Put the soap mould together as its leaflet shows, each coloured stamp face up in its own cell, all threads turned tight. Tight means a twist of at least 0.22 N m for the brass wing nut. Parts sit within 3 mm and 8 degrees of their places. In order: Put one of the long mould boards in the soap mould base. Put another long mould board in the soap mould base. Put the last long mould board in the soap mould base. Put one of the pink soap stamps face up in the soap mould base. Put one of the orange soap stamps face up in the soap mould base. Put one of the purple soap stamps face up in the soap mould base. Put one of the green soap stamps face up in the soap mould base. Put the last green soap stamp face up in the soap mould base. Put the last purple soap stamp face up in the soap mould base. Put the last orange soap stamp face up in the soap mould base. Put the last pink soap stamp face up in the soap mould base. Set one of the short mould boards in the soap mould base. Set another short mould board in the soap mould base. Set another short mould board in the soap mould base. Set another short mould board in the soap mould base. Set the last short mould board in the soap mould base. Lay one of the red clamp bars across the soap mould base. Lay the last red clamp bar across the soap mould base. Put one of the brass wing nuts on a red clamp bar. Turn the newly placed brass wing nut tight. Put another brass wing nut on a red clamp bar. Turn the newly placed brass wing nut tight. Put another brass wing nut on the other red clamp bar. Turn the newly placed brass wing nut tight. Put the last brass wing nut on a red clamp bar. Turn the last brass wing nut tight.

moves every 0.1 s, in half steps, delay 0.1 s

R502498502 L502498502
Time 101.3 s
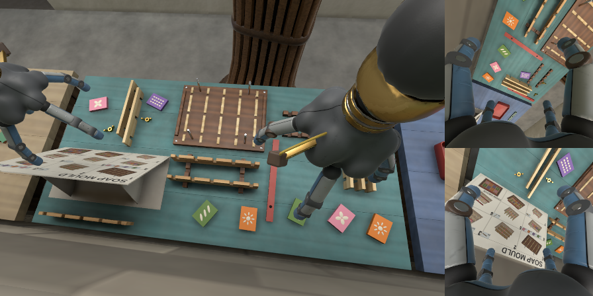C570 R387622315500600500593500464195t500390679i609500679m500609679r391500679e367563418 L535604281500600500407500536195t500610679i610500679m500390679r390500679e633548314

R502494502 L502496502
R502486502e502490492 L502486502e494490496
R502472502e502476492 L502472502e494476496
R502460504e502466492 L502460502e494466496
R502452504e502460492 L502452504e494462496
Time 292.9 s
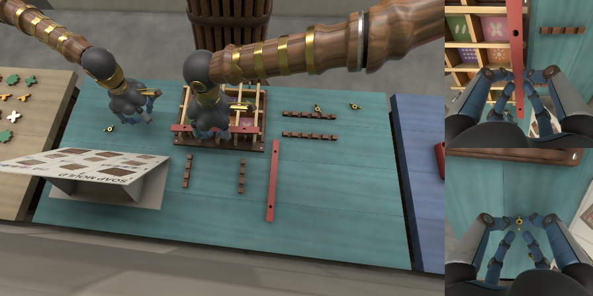C570 R411684352500600500426500433031t500475679i525499678m500526679r475500679e331584413 L482664326500600500562500422025t500523677i522495676m503478676r479503676e576549317

R506498500 L506498500t502486492
Lt502486492
Lt502486492
Lt502486492
Lt502486492
L504502502500504500500t502486492
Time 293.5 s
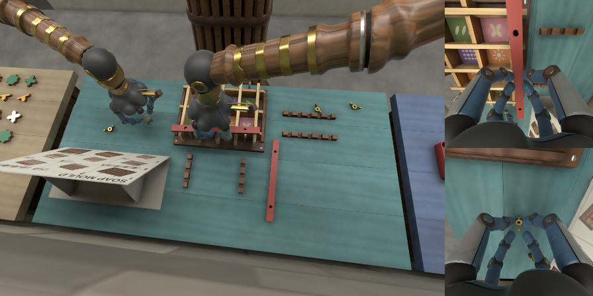C570 R412684352500600500426500433031t500475679i525499678m500526679r475500679e332585412 L482664326500600500562500422025t500523677i522495676m503478676r479503676e576549317

L506510500498508498500t502486492
R502498502 L506516500498510500500t502486492
L504514500t502486492
L504512502t502486492
L502508502t502486492
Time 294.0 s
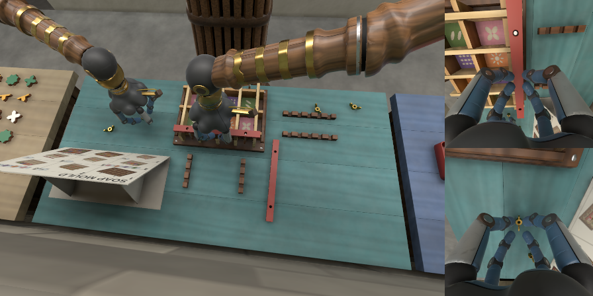C570 R412684352500600500426500433031t500475679i525499678m500526679r475500679e332585412 L483667325500600500557500418025t500523677i522495676m503478676r479503676e576550317

L502504502t502486492
L502502502t502486492
Lt502486492
Lt502486492
Lt502486492
L502502502t502486492
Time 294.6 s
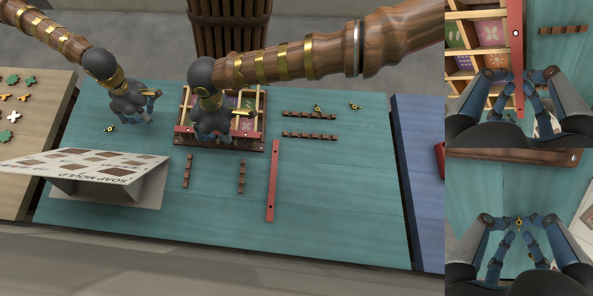C570 R412684352500600500426500433031t500475679i525499678m500526679r475500679e332585412 L483669325500600500558500418025t500523677i522495676m503478676r479503676e576551318

L502510502t502486492
L502516502t502486492
L502516502t502486492
L502512502t502486492
Lt502486492
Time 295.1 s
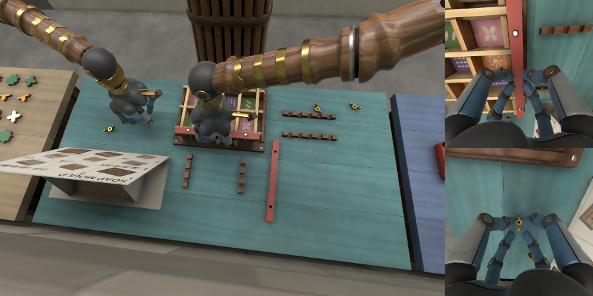C570 R412684352500600500426500433031t500475679i525499678m500526679r475500679e332585412 L483672325500600500558500418025t500523677i522495676m503478676r479503676e575554318

Lt502486492
L502498502t502486492
Lt502486492
Lt501492496i490508495m493509496r509493496
Lt500499500i499501500m499501500r501499500
L502498502500498500500t500501500i501500500m500499500r499500500
Lt500502500i502501500m500498500r498499500
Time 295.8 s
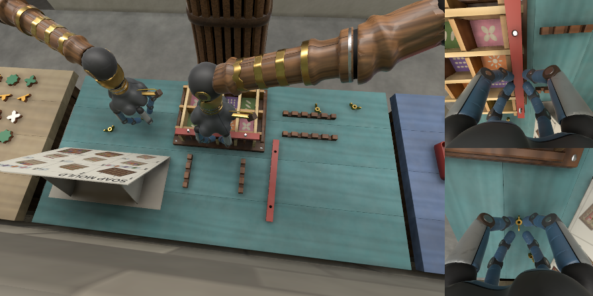C570 R412684352500600500426500433031t500475679i525499678m500526679r475500679e332585412 L483673325500600500558500418027t500524678i523494677m504477677r478504677e575554318

Lt500502499i502501499m499498499
Lt500502500i502501500m499498500r497499500
L502492502t500508500i508503501m497491501r491498501
L502480502t500508501i510505502m496490502r489497502
L506468498500496500500i508504502m497492502e502474498
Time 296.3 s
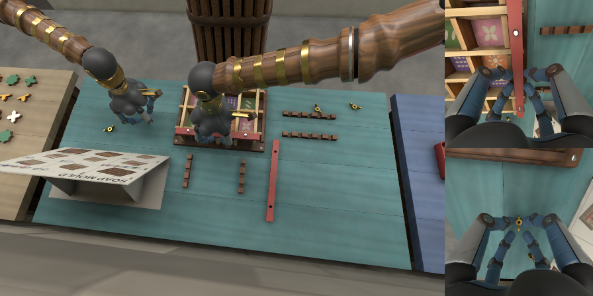C570 R412684352500600500426500433031t500475679i525499678m500526679r475500679e332585412 L483672325500600500558500419039t500530678i528496677m503471677r472503677e575554318

L516460492500490500500i504503501r496498501e516474502
L532460480500478500500t500501501r498499501e534478507
L553468465500464500500e552478513
L567478451500454500500
L573486447502446500500
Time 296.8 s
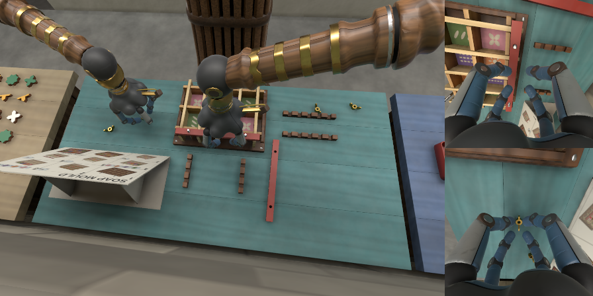C570 R412684352501600500426500433031t500475679i525499678m500526679r475500679e332585412 L491662319500600499575499433049t500534679i534500679m501466679r465501679e583547319

L573492449502440500500
L569496451500440500500e558500525
L567500451498440500500e548500523
L565506453498440500500e544510523
L565514455500440500500e540520523
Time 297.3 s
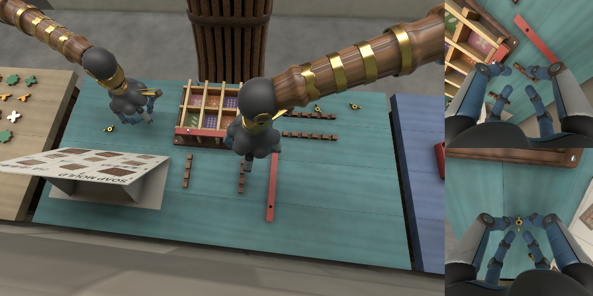C570 R412684352500600500426500433031t500475679i525499678m500526679r475500679e332584412 L511661304500600500599500485049t500534679i534500679m501466679r465501679e601546327

L565522453500440500500e534522521
L561538455500440500500
L553556463500442498500
L540564471498450498500
L526566484498462500500e498550508
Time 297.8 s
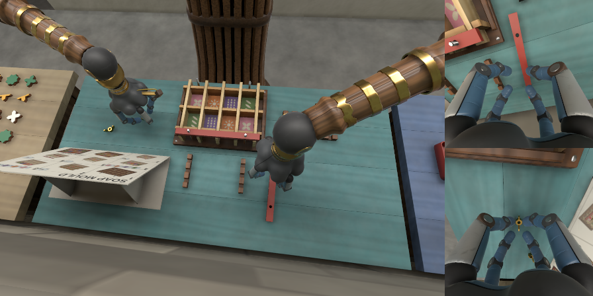C570 R412684352500600500426500433031t500475679i525499678m500526679r475500679e332585412 L527672292500600501591499541049t500534679i534500679m501466679r465501679e611555333

L514556494498474500500e494538504
L504540500498484500500e490528500
L502522502498490500500
L502508502
hold
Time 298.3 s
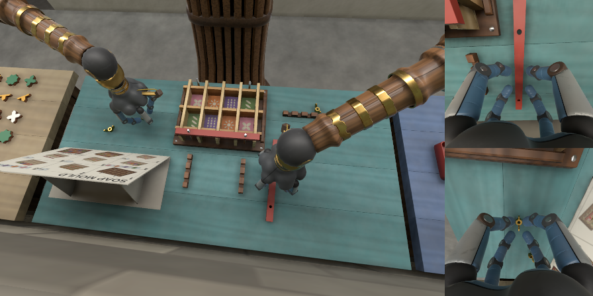C570 R412684352500600500426500433031t500475679i525499678m500526679r475500679e332584412 L530684290500600500581500559049t500534679i534500679m501466679r465501679e610564334

hold
hold
hold
L498498502
hold
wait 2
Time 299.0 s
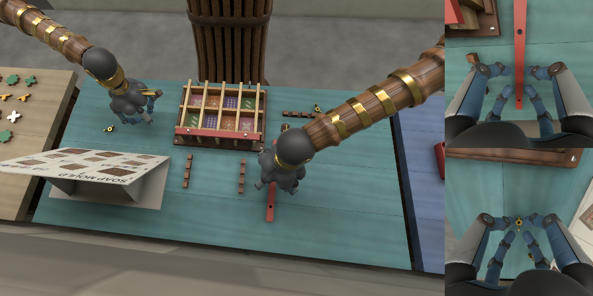C570 R412684352500600500426500433031t500475679i525499678m500526679r475500679e332584412 L529684290500600500581500558049t500534679i534500679m501466679r465501679e610564334

L502508502
L502516502
L500524502500502500500
L500528502
L502524502
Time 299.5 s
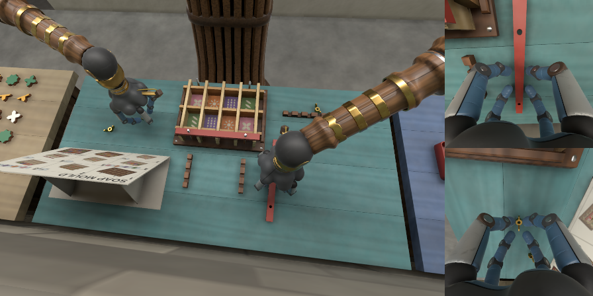C570 R412684352500600500426500433031t500475679i525499678m500526679r475500679e332584412 L529688290500600500582500558049t500534679i534500679m501466679r465501679e609567334

L502516502
hold
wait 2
Lr500499500
Lt500495500i496500500m499504500r505500500
hold
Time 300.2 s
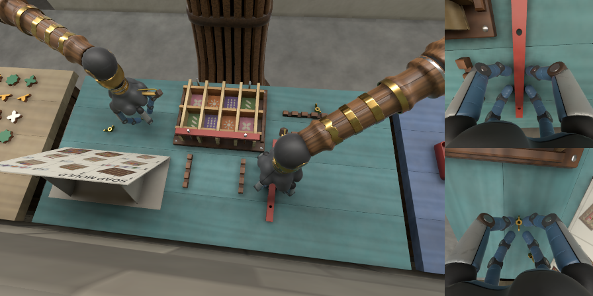C570 R412684352500600500426500433031t500475679i525499678m500526679r475500679e332584412 L529691290500600500582500558049t500534679i534500679m501466679r465500679e609569335

L500500502t500494500i496500500m500505500r505500500
Lt500495500i495500500m500505500r506500500
Lt500495500m500505500r505500500
Lt500494500i495500500m500505500r505500500
Lt500499500i499500500m500501500r501500500
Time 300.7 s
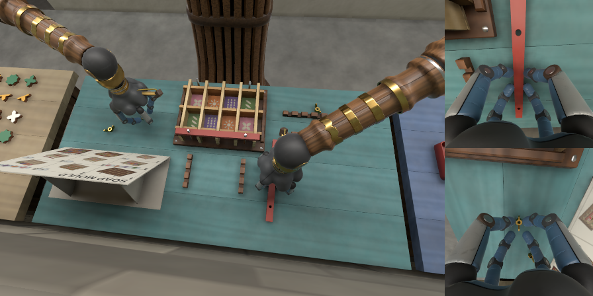C570 R412684352500600500426500433031t500475679i525499678m500526679r475500679e332584412 L529691290500600500582500558035t500526680i528499679m500472679r473500679e609569335

L500502502t500493496i491501495m500509495r509500495
Lt500488492i482501490m500518490r518499490
Lt500483491i477501487m499523487r523499487
Lt500486492i479503489m497520489r520497489
L502498502500498500500i482507490m494517491r517495491
L502490502i484511492m492515492r515492492
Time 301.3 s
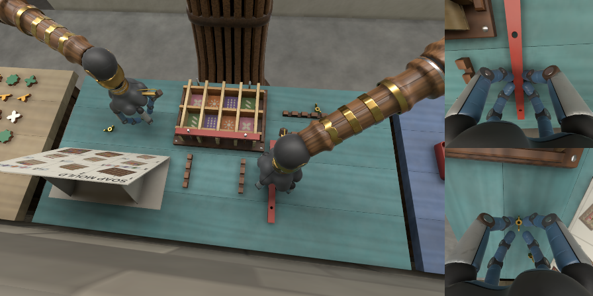C570 R412684352500600500426500433031t500475679i525499678m500526679r475500679e332584412 L529692290500600500582500558023t500522677i522494675m505479675r480505676e609570335

L500478502500502500500i484512492r515491492
L500462504500508500500e502476494
L498448506500512500500i484514491m491515492r515489492e504462492
L492432516500518500500e508454494
L486418532500526500500t500487493i484515491m490515492r515488491e508446494
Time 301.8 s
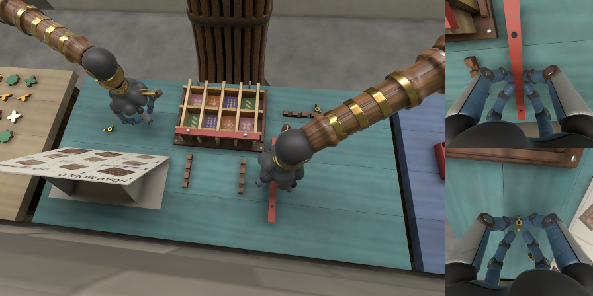C570 R412684352500600500426500433031t500475679i525499678m500526679r475500679e332585412 L529684291500600500584500554024t500522677i522494676m504479676r480505676e610564334

L477418554500536500500e510442496
L465426579500544500500i484517491m489515492r515487491e502450494
L455444597502552500500e488462488
L450468609502556500500t501487493m488515492r515486491e476474482
L446484615502560500500e464486477
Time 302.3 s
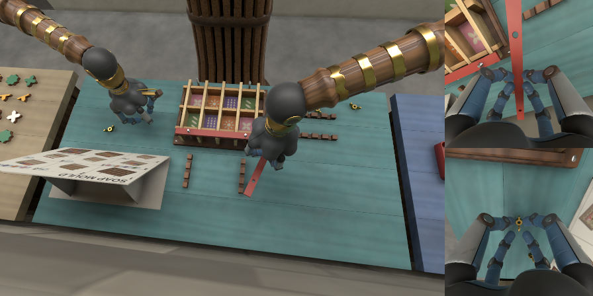C570 R412684352500600500426500433031t500475679i525499678m500526679r475500679e332585412 L521664308500600499598500519024t500522677i522495676m504478676r480504676e612549333

L446494617502562500500t501487493m487515492r516485491e454498473
L448498617502560500500e446506471
L448500617502560500500e436506467
L448500617502558500500t501487493m485516491r516485491e425510465
L448500617502554500500e413516465
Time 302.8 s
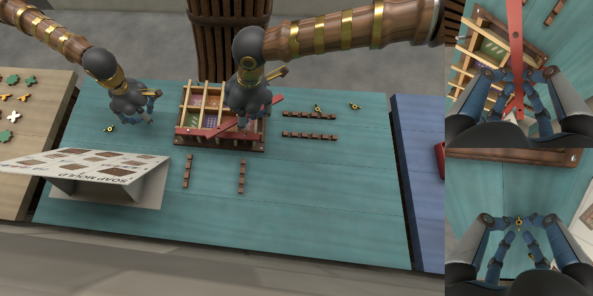C570 R412684352500600500426500433031t500475679i525499678m500526679r475500679e332584412 L506662340500600500592500462024t500522677i522495676m504478676r480504676e599548325

L448498615502548500500
L450498611500542500500
L457498597502534500500t501487493i484517491m484516491r516485490
L467500578502524500500t501487493
L479504554502514502500t501487493
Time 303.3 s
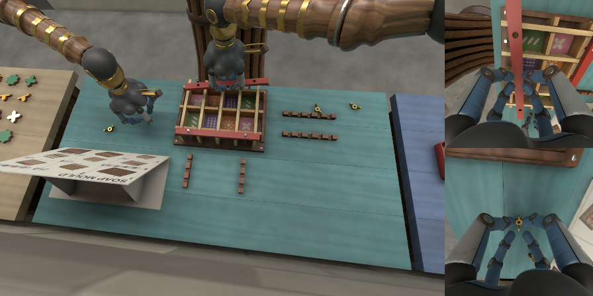C570 R412684352500600500426500433031t500475679i525499678m500526679r475500679e332584412 L492662370501600500567499426024t500522677i522495676m504478676r479504676e573555317

L490510528502506502500t501487493
L498512510t501487493
Lt501487493
Lt502487493
Lt502487493
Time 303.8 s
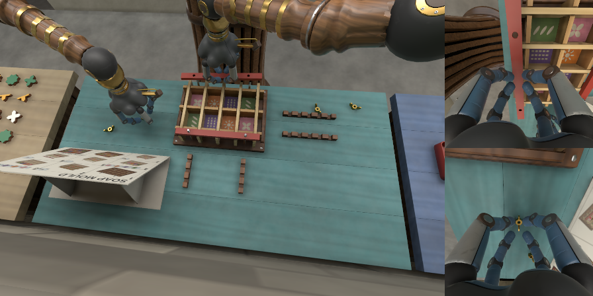C570 R412684352500600500426500433031t500475679i525499678m500526679r475500679e332585412 L488664377500600501562500421024t500522677i522495676m504478676r479504676e565560317

Lt502487493
L502498502498500500500t502487493
Lt502486493
Lt502486493
L504500502500502500500t502486493e500492498
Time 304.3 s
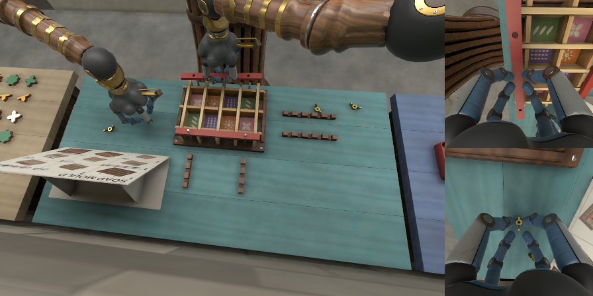C570 R412684352500600500426500433031t500475679i525499678m500526679r475500679e332585412 L488664377500600500562500421024t500522677i522495676m504478676r479504676e565560317

L508500500500506500500t502486492e500486498
L510498498500508502500t502486492
L510498498498508502500t502486492
L508498500t502486492
Lt502486492
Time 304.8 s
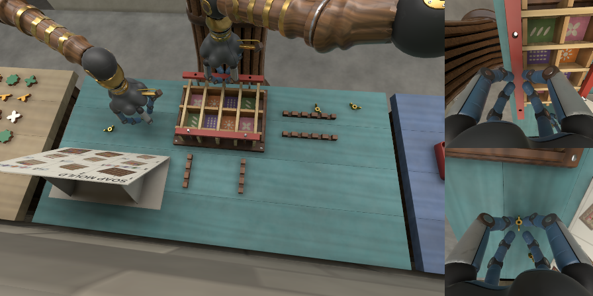C570 R412684352500600500426500433031t500475679i525499678m500526679r475500679e332585412 L490664377499600499557500418024t500522677i522495676m504478676r479504676e566557316

L502500502t502486492
L502500502t502486492
Lt502486492
Lt502486492
Lt502486492
Lt502486492
Lt502486492
L504500502t502486492
Lt502486492
Lt502486492
Lt502486492
Lt502486492
L502500502t502486492
L500506502t503486492
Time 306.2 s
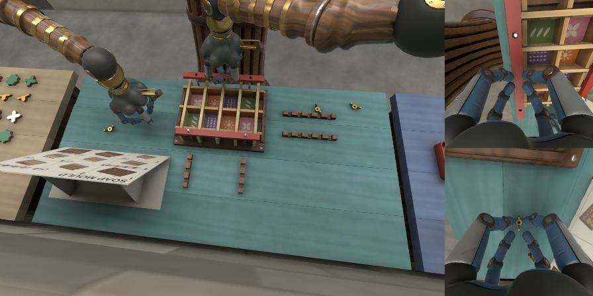C570 R412684352500600500426500433031t500475679i525499678m500526679r475500679e332585412 L490664377499600499557500418024t500522677i522495676m504478676r479504676e566557316

L500514502500502498500t503486492
L500516502t503486492
L502512502t503486492
L502508502t503486492
L502506502t503486492
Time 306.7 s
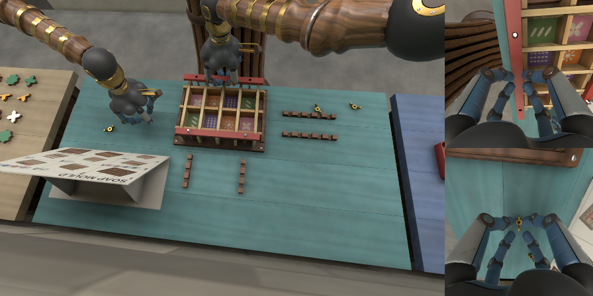C570 R412684352500600500426500433031t500475679i525499678m500526679r475500679e332585412 L490668377501600500557499418024t500522677i522495676m504478676r479504676e565559317

L502504502t503486492
Lt503486492
Lt503486492
Lt503486492
L502500502t503486492
L502508502t503486492
L502516502t503486492
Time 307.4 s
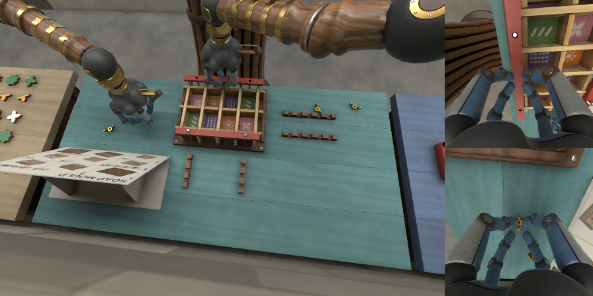C570 R412684352500600500426500433031t500475679i525499678m500526679r475500679e332585412 L490669377500600499557499418024t500522677i522495676m504478676r479504676e565560317

L502518502t503486492
L502516502t503486492
Lt503486492
Lt502486492
Lt502486492
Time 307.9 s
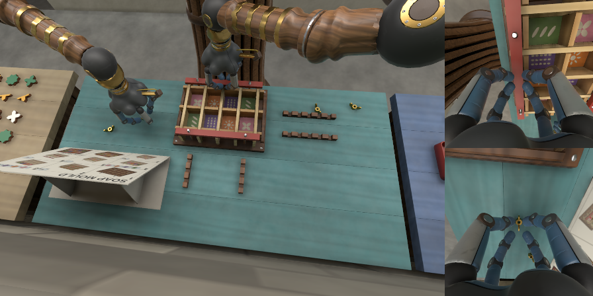C570 R412684352500600500426500433031t500475679i525499678m500526679r475500679e332585412 L490673377501600500557499418024t500522677i522495676m504478676r479504676e564563317

Lt502486492
Lt502489494i487509493m493513493r513493493
R502498502504500500500 L502500502t501496498i496504498m496504498r504496498
R502496500508500500500 L502500502500498502500t500501500i501500500m500499500r499500500
R502496500514500500500 Lt500502500
R502496500516500500500 Lt500502500i502501500m499498500r498499500
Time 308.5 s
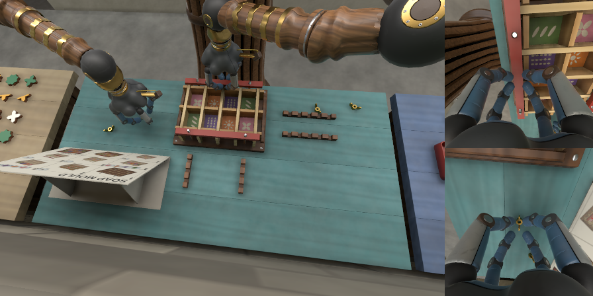C570 R412683352501600504426503433031t500475679i525499678m500526679r475500679e332584410 L490673377500600500557500418027t500523678i523493676m505477676r479505676e565563317

R502496498514500500500 Lt500502500i502501500m498498500r497499500
R502498500510502500500 L502496502t500506500i506503500m498494500r493498500
R502498502 L502484502t500508500i509505501m496491501r491496501
L506468502500498500500t500506501i508505502m497492502r492497502
L516450498500492500500i504503502m497496502r495498502
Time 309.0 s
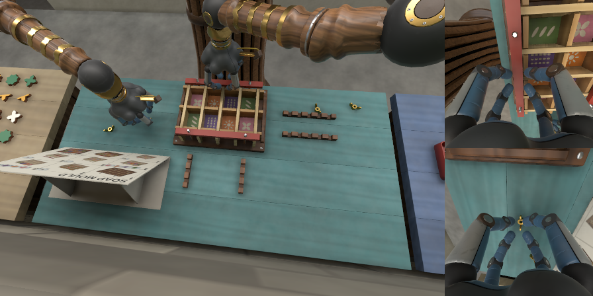C570 R412683352501599514425510434031t500475679i525499678m500526679r475500679e334584405 L490671377500600500558500418042t500531678i531497677m502470677r471502677e565563317

L530438490500486500500i501502502
L560436477500478500500r499499501e578438511
L586446467500472500500
L601464460500468500500
L591482463502472498500
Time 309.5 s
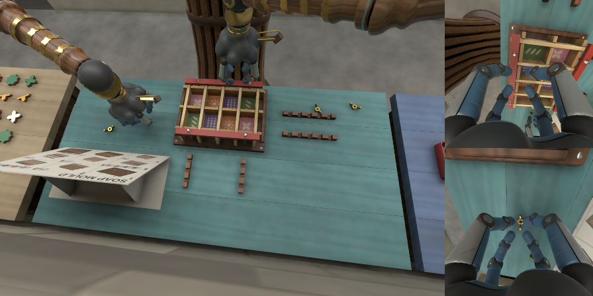C570 R412683352501599514425510434031t500475679i525499678m500526679r475500679e334584405 L505655370499600499572500431046t500533679i533500679m500467679r467500679e584549320

L550494481502484498500
hold
hold
L496500500
hold
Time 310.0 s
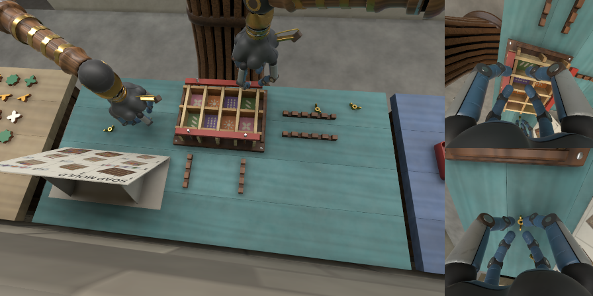C570 R412683352501599514425510434031t500475679i525499678m500526679r475500679e334584405 L514654366500600500579500439045t500533679i533500679m500467679r467500679e600543326

hold
hold
R502500502 L502500502
Re506492492 L502502502e500494500
Re508486492 Le498492500
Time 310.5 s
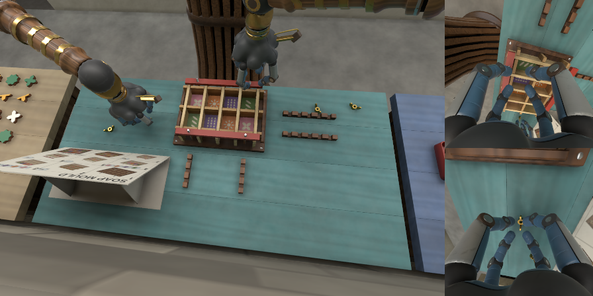C570 R412683352501599514425510434031t500475679i525499678m500526679r475500679e334584405 L514654366500600500579500439045t500533679i533500679m500467679r467500679e600543326

Re510488496 Le498494500
Re510488496 Le500494500
R500500502e510484496 Le498492502
Re512482496 Le498492502
Re512482496 Le498490502
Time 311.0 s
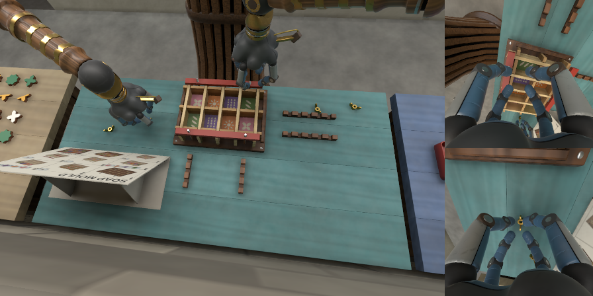C570 R412683352501599514425510434031t500475679i525499678m500526679r475500679e335580405 L514654366500600500579500439045t500533679i533500679m500467679r467500679e599542326

Re512484496 Le498490502
Re512484496 Le498488502
Re512482496 Le498488502
R502498502e514482496 Le498488504
Re512482496 Le498488504
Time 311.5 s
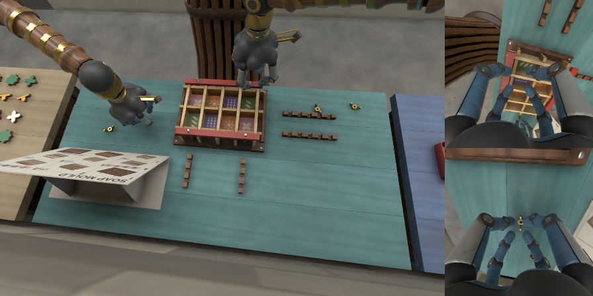C570 R412684352501599514425510434031t500475679i525499678m500526679r475500679e338574405 L514654366501600500579500439045t500533679i533500679m500467679r467500679e598539326

R500496502e510486496 L502498502e498490502
Re508494498 L502496502e500492500
Le500492500
hold
hold
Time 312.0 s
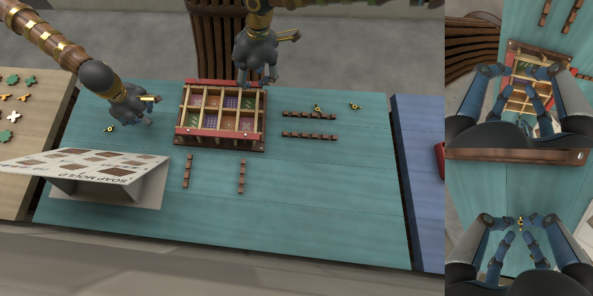C570 R412683352501599514425510434031t500475679i525499678m500526679r475500679e340571405 L514654366500600500579500439045t500533679i533500679m500467679r467500679e598537327

hold
R502502502496500502500
R502508504490500502500
R500512506486500502500
R500516506482500502500
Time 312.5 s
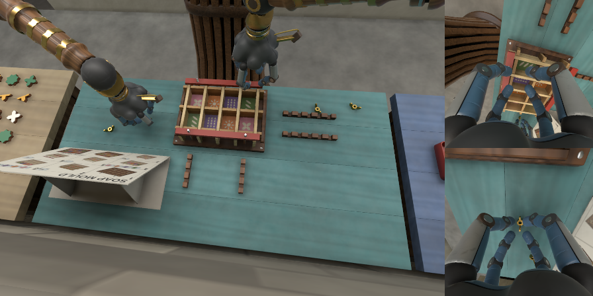C570 R412685352500600509425506434031t500475679i525499678m500526679r475500679e340571407 L514654366500600500579500439045t500533679i533500679m500467679r467500679e598537327

R502522504486500500500
R502526504492500500500
R502522502
R502514502
R502506502
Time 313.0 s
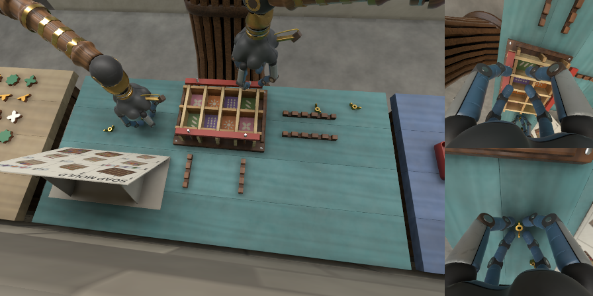C570 R411691352499600501425500434031t500475679i525499678m500526679r475500679e340575412 L514654366500600500579500439045t500533679i533500679m500467679r467500679e598537327

hold
hold
Rt500504500i496501500m500496500r505500500 L500500502
hold
Rt500505500i496500500m500495500r505500500
Rt500504500i496500500m500495500r505500500
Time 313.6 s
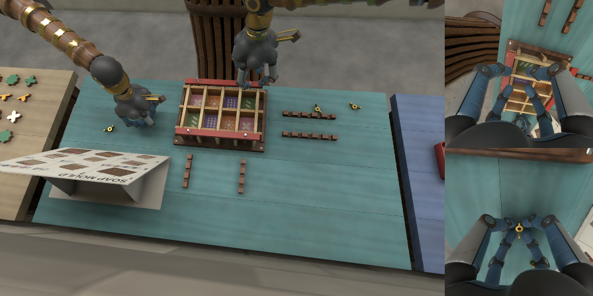C570 R412691352499600500425500434024t500478679i522500679m500523679r478500679e340575412 L514654366500600500579500439045t500533679i533500679m500467679r467500679e597537327

Rt500504500i496500500m500495500r505500500
Rt500504500i496500500m500495500r505500500
Rt500504500i495500500m500495500r505500500
Rt500504500i495500500m500498500r505500500
Rt500501499i498500499m500497499r503500499
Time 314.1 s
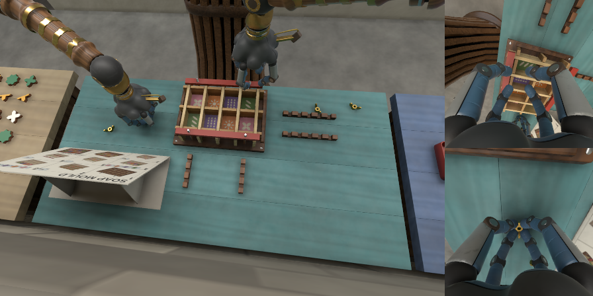C570 R412691352499600500425500434014t500483679i518500679m500517679r484500680e340575412 L514654366500600500579500439045t500533679i533500679m500467679r467500679e597537327

Rt500504497i494500496m500493496r507500496
Rt500507495i489500493m500488493r511500493
Rt500508496i488500493m500488493r512500493
R502500502i489500494 L504498502t500497500i497500500m500502500r503500500
R502488502500496500500r511500494 L516498502500498500500t500495500i494500500m500504500r505500500
R502474502500492500500 L530500500500496500500m500504500r505500500
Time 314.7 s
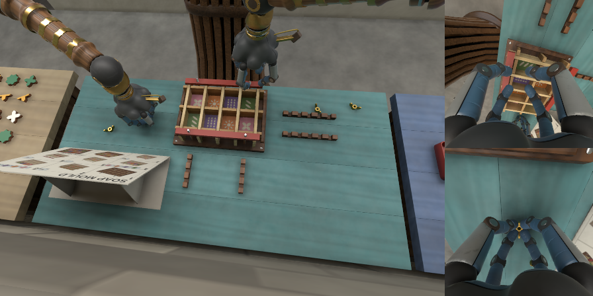C570 R411691352499600500425500434012t500484678i517500678m500516678r485500678e340575412 L514654366501600500579500439045t500532679i533500679m500468679r468500679e598537327

R506460504500484500500t500507496e486468482 L552500497500494502500t500496500i495500500m500504500r505500500
R508448506500474500500e484456472 L574500495500490502500t500499500i497500499m500501500r502500499
R514440508500462500500e483448466 L596498493500484500500t500496498i493500497m500506498r507500497
R522436512500454500500e485442458 L612500490500478500500t500499500i498500500m500501500r501500500
R530438518500446500500e491440448 L620500490500474500500t500497499i495500498m500504498r505500498
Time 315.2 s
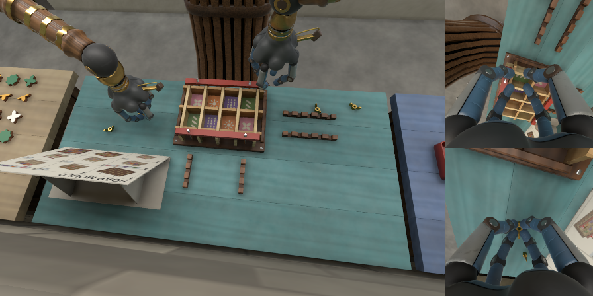C570 R413680353499600500441500419012t500484678i517500678m500516678r485500678e336566407 L530654365500600500584500446034t500526678i525500678m500472678r474500678e615530336

R538446521502442500500e499444440 L622500490500472500500t500495498i493500497m500507497r507500497
R544456525502440500500e509452436 L622500490500470500500t500501501i502500501m500500501r499500501
R550464527502438500500e517458432 L622500490500468500500i505500502r496500502
R552474529500438500500e523466432 L622498490500468498500e574452607
R552482529500438500500 L622500490500468498500e566464611
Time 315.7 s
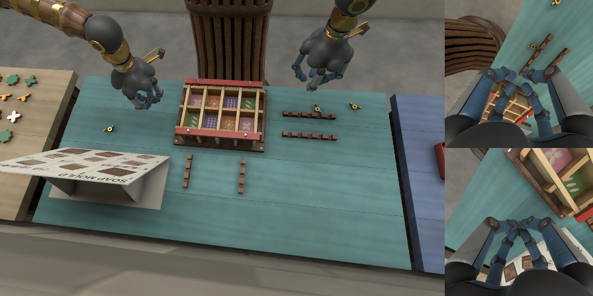C570 R424666359499600500493500400012t500484678i517500678m500516678r485500678e336551392 L564654361499600500596501471029t500525678i523500678m500476678r477500678e642514361

R552488533502438500500 L620506490498468500500e554470607
R554494531502438498500 L618514488498468500500e541480595
R554498531502438498500 L610532488500470500500e540520601
R554498533500438500500 L600552491500472500500e540568617
R559498535500438500500 L580574495500474498500e525590590
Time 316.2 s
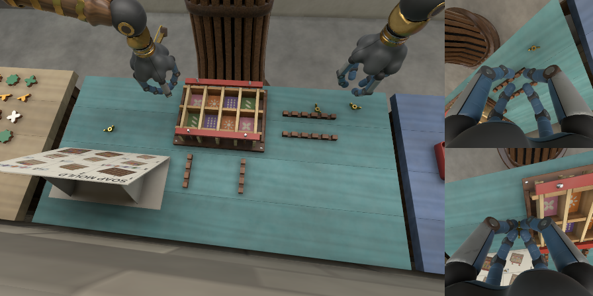C570 R439663367500600500552500414012t500484678i517500678m500516678r485500678e347545372 L597658358499600500600501502031t500526679i526500679m500475679r475500678e657509392

R563498537500440500500 L558586497498478498500e507584540
R565500535502442500500 L530580498498484498500
R563500535502446498500 L512564500498490498500
R559500535500456498500 L502548502498494498500
R548500533500468500500 L498532504500496498500
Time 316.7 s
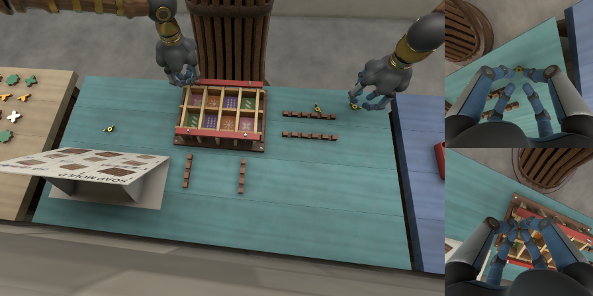C570 R457663376500600500590500457012t500484678i517500678m500516678r485500678e367545353 L612679356499600500598501520032t500526679i526500679m500475679r475500678e660530405

R530506522500482500500 L496514504
R512512508
R500510504500498498500
hold
hold
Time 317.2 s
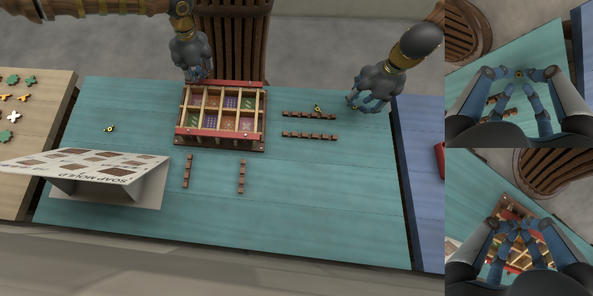C570 R465665380500600500596500472012t500484678i517500678m500516678r485500678e377549348 L612684357500600500598500522032t500526679i526500679m500475679r475500678e659534405

hold
hold
hold
R498500502
R496500502m501490495r510501494 L496496502
